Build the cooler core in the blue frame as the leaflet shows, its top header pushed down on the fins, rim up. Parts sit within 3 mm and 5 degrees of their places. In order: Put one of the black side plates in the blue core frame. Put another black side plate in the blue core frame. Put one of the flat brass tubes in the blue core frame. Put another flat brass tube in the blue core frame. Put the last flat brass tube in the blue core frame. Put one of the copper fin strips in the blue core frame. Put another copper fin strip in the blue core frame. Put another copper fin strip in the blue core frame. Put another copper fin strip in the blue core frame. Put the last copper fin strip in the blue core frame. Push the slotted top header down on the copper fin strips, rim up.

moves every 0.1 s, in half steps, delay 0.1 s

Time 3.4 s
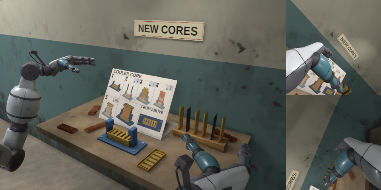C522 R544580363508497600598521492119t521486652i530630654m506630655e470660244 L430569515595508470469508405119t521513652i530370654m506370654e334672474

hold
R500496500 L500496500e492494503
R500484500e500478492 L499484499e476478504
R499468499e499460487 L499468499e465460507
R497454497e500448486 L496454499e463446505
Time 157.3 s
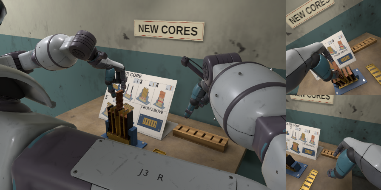C522 R545588428464590523557501582038t521518653i521598655m509554592e547555279 L474588475510599499442505419021t522471653i523416655m509444579e353563507

Lt500494499m500501502
Lm500501503
L500508500t500493499i501506499m500501503
L498524501496498498500
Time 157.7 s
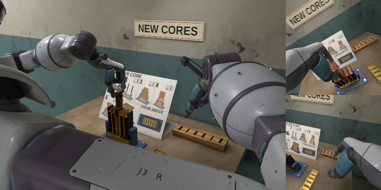C522 R544588428464590523557501582038t521518653i521598655m509554592e547555279 L473588475510599499442505419021t522472653i522416655m509445581e353564507

L497542500495496496500
L497552500e483530497
L498560501498498497500e482530496
L500570500e484534494
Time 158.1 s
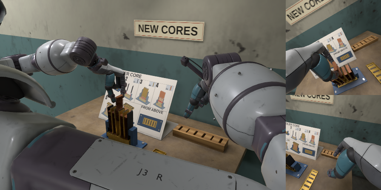C522 R544588428464590523557501582038t521518653i521598655m509554592e547555279 L473596475512599497443505418021t522471653i523415655m509445583e350569507

L500572500
L500564500
L500548500
L500534500
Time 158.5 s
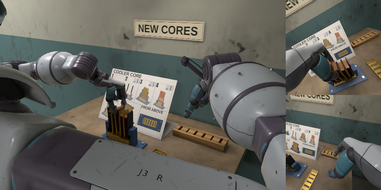C522 R544588428464590523557501582038t521518653i521598655m509554592e547555279 L473610475512599496444504417021t522471653i523415655m509445583e348577505

L500520500
L499510498
hold
L500500500
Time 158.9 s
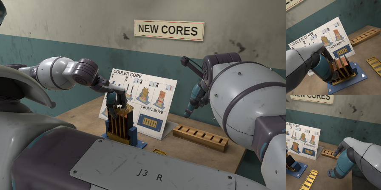C522 R544588428464590523557501582038t521518653i521598655m509554592e547555279 L473613475513599497444504417021t522471653i523415655m509445583e348578505

hold
Lt500497500i500503500
Lt500501500i500501500
Li500499500
Lt500501500
Li500499500
Lt500501500i500499500
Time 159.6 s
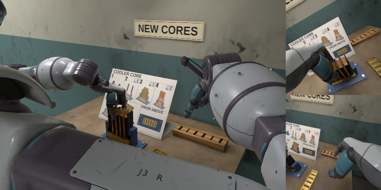C522 R544588428464590523557501582038t521518653i521598655m509554592e547555279 L473613475513599497444504417023t522473653i523414656m509445583e348578505

Lt500505500i499495500
Lt500507500i499492499m500501505
Lt500505500m500500507
Lt500502500m500500507
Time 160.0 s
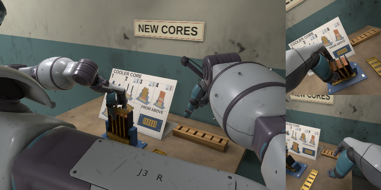C522 R544588428464590523557501582038t521518653i521598655m509554592e547555279 L473613475513599497444504417031t521478653i522408655m509446585e348578505

Lt500499500i500499500m500500505
Lm500500503
Lm500500502
hold
